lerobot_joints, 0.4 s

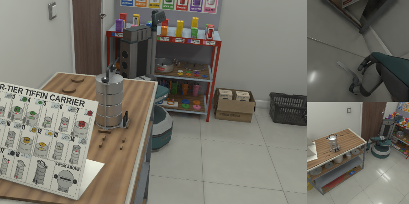R joints 98 89 89 -38 -4, 3 -516 1, -5 -6 -100, -8 -99 6, 13, tips 17 27 106, 17 67 108, 6 43 74. Torso joints 101. Base. Camera 1590 -1947 1620, -54 71 -45, 78 63 6
{"j1.pos": 97.7, "j2.pos": 88.7, "j3.pos": 88.8, "j4.pos": -38.3, "j5.pos": -4.0, "grip.pos": 13, "thumb_x.pos": 17.2, "thumb_y.pos": 27.1, "thumb_z.pos": 106.4, "index_x.pos": 17.2, "index_y.pos": 66.9, "index_z.pos": 107.9, "middle_x.pos": 6.1, "middle_y.pos": 43.1, "middle_z.pos": 73.6, "t1.pos": 100.9, "forward.pos": 0.0, "left.pos": 0.0, "turn_left.pos": 0.0}

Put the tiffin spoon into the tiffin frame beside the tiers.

{"j1.pos": 98.7, "j2.pos": 89.9, "j3.pos": 87.7, "j4.pos": -38.6, "j5.pos": -3.3, "grip.pos": 15, "thumb_x.pos": 16.8, "thumb_y.pos": 26.2, "thumb_z.pos": 106.4, "index_x.pos": 17.2, "index_y.pos": 67.9, "index_z.pos": 107.9, "middle_x.pos": 6.1, "middle_y.pos": 43.2, "middle_z.pos": 73.8, "t1.pos": 100.9, "forward.pos": -0.1, "left.pos": 0.0, "turn_left.pos": 0.0}
